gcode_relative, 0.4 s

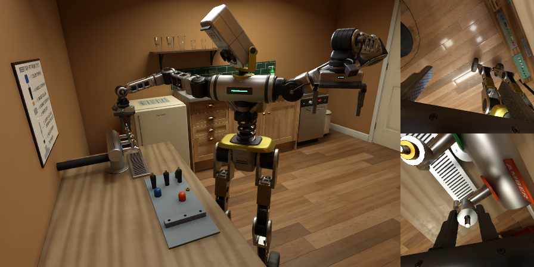R 119 -674 204, 1 0 -100, 38 -93 0, 30. L 331 374 422, 0 0 -100, 0 -100 0, 110. Base. Camera 1198 307 641, -85 -40 -34, -41 91 -5

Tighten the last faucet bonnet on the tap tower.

T1 G91 G1 X1.0 Y0.2 Z-0.2 A0.0 B0.1 C-38.7 S0.0
